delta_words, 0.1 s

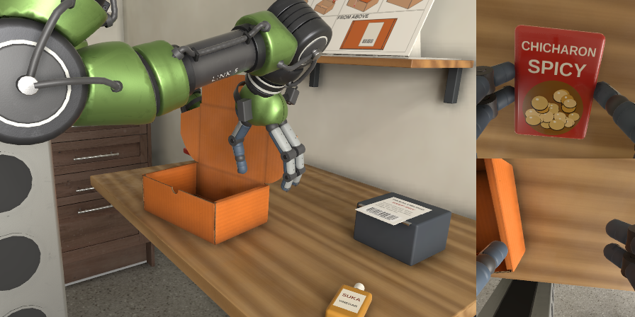R 51 194 637, 12 99 13, 73 0 -68, 86, tips 0 -52 146, 12 51 147, -12 51 147. L -90 263 1104, 19 97 16, 59 2 -80, 65, tips 0 41 145, 12 -42 147, -12 -42 147. Base. Camera 1135, 1 26 97, 100 -3 0

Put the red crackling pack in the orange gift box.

R right 1 away 1 open 1t500500500i500500500m500500500 L left 49 up 16 near 55 tipaway 3 ccw 2 tipright 1 close 15t500492499i500507499m500509500 B500500500
